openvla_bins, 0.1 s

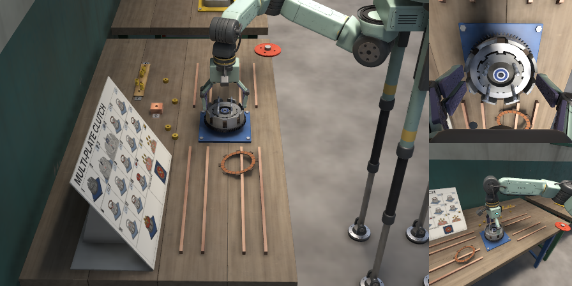R 31 -115 1759, 2 80 61, 100 0 -2, 105. Base. Camera 1052, -1 -80 -60

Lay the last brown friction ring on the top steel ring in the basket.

130 132 118 124 116 118 223 128 128 128
